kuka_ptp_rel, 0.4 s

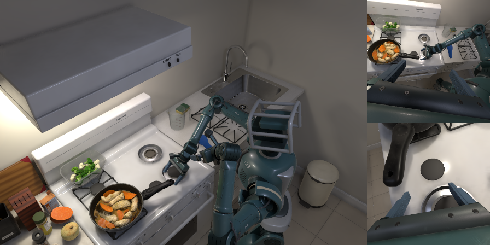R joints 105 25 -122 104 -115 32 45, 521 -2 961, 44 44 -78, 77 -64 8, 97. L joints 128 59 -55 111 -56 95 26, 300 176 1392, 49 -55 -68, -74 -67 0, 110. Torso joints 418. Base. Camera 168 1015 2270, 20 -74 -65, -97 -24 -1

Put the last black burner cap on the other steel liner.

R: PTP_REL {A1 -4.90, A2 -0.26, A3 5.90, A4 -15.42, A5 37.33, A6 2.52, A7 -52.87}
L: PTP_REL {A1 0.10, A2 -0.19, A3 -0.03, A4 -0.23, A5 -0.03, A6 0.10, A7 0.00}
SET_torso({t1 -1.0})
